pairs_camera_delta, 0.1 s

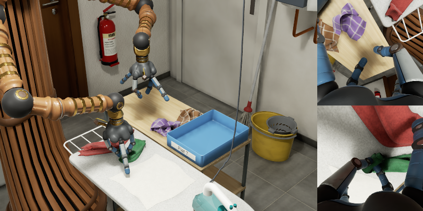R -174 218 1997, 3 83 56, 95 -20 24, 4, tips 0 -2 177, 130 0 169, 0 22 177, -130 0 169. L -74 -62 2208, 2 85 52, -63 42 -66, 34, tips 0 27 179, 146 0 157, 0 -27 179, -146 0 158. Base. Camera 2124, -2 -86 -52

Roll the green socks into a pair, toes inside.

R: position x=+4 y=-9 z=-2 rotation rx=-2.3 ry=-6.8 rz=+4.0 grip=-4 thumb thumb_x=+0 thumb_y=+22 thumb_z=-16 index index_x=-8 index_y=+0 index_z=+5 middle middle_x=+0 middle_y=-31 middle_z=-20 ring ring_x=+8 ring_y=+0 ring_z=+5 | L: position x=+0 y=+0 z=+0 grip=+1 index index_x=+0 index_y=+0 index_z=+0 middle middle_x=+0 middle_y=+0 middle_z=+0 ring ring_x=+0 ring_y=+0 ring_z=+0 | base forward=+0 left=+0 turn_left=+0.0
